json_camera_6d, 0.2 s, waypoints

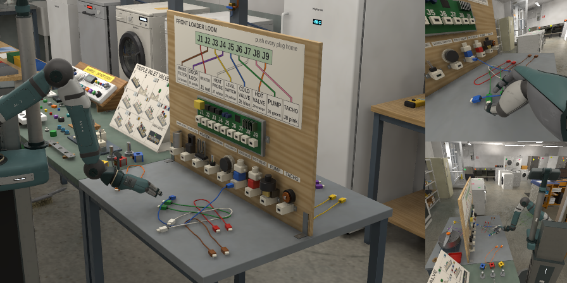R -209 184 2336, 56 40 73, 74 17 -66, 18, tips 15 24 124, 16 70 125, 6 44 75. Base. Camera 995, -1 -94 -33
{"arm": {"position": [-0.209, 0.184, 2.336], "rotation": [0.387, -0.900, 0.201, 0.735, 0.169, -0.656], "gripper": 0.018, "thumb": [0.015, 0.024, 0.124], "index": [0.016, 0.070, 0.125], "middle": [0.006, 0.044, 0.075]}, "base": [0.000, 0.000, 0.000]}

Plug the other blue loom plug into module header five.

{"arm": {"position": [-0.181, 0.181, 2.351], "rotation": [0.417, -0.806, 0.421, 0.824, 0.140, -0.548], "gripper": 0.018, "thumb": [0.015, 0.023, 0.124], "index": [0.016, 0.070, 0.125], "middle": [0.006, 0.044, 0.075]}, "base": [0.000, 0.000, 0.000]}
